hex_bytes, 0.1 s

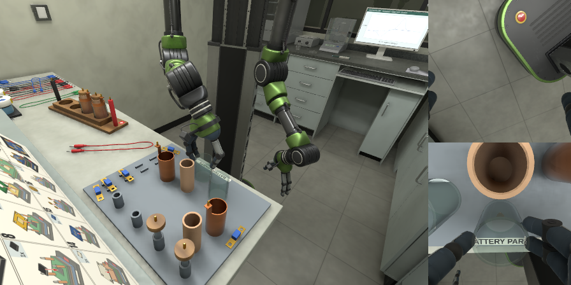R -8 407 509, 0 100 0, -81 0 58, 49, tips 0 -34 146, 12 32 147, -12 33 147. L 309 663 712, -5 99 14, -41 -15 90, 126, tips 0 75 145, 12 -74 147, -12 -74 147. Base. Camera 1337, 3 56 83, 100 -6 0

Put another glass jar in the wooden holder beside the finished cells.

80380E773800800800BC28008008008007F37FE8007F17FE800800800800800800000800800800800800800800800800800800800
